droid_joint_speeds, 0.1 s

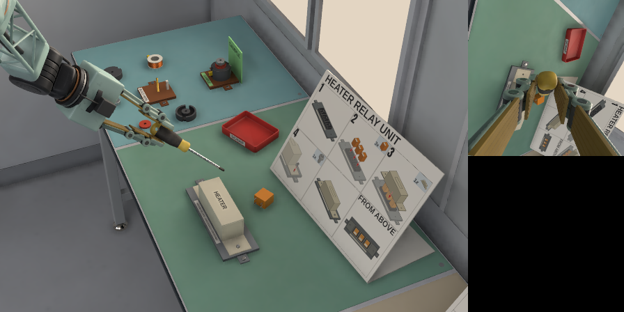R joints 21 47 96 -72 43 22, 805 -537 192, 1 -70 -71, 25 -69 68, 32. Torso joints 151. Base. Camera -397 -238 1206, 69 -28 -67, -38 -93 0

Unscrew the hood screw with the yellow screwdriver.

[0.19, -0.24, 0.21, 0.01, -0.25, 1.14, 1.00, 0.000, 0.000, 0.000, 0.00]
